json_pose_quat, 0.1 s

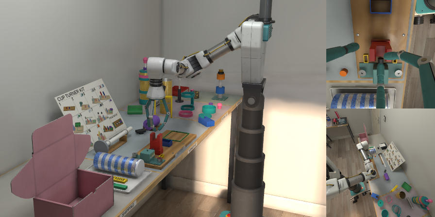R 408 211 140, 0 -1 -100, -82 57 0, 42, tips 0 -53 200, 12 7 199, -12 7 199. Base. Camera -274 2149 869, 30 -91 -30, -95 -32 0
{"arm": {"position": [0.408, 0.211, 0.140], "rotation": [0.002, 0.462, -0.887, 0.002], "gripper": 0.042, "thumb": [0.000, -0.053, 0.200], "index": [0.012, 0.007, 0.199], "middle": [-0.012, 0.007, 0.199]}, "base": [0.000, 0.000, 0.000]}

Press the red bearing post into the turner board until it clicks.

{"arm": {"position": [0.408, 0.211, 0.136], "rotation": [0.002, 0.462, -0.887, 0.001], "gripper": 0.034, "thumb": [0.000, -0.042, 0.200], "index": [0.011, 0.006, 0.199]}}
